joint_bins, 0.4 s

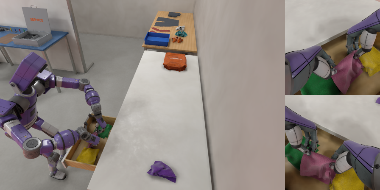R joints 109 33 -99 85 -99 53 -123, 545 -50 785, -42 27 -87, 91 12 -40, 0, tips 16 47 121, 20 59 126, 4 55 125, -12 50 121. L joints 98 32 -83 85 73 -61 52, 545 40 785, -41 -28 -87, -91 16 38, 0, tips 18 -44 122, 22 -57 126, 5 -54 125, -12 -49 121. Torso joints 374. Base. Camera 1058 -739 1956, -13 74 -66, 98 19 2

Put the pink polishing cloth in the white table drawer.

126 126 127 125 121 122 131 0 128 128 128 128 128 128 128 128 128 128 128 128 126 125 127 123 123 133 126 0 128 128 128 128 128 128 128 128 128 128 128 128 128 128 128 128
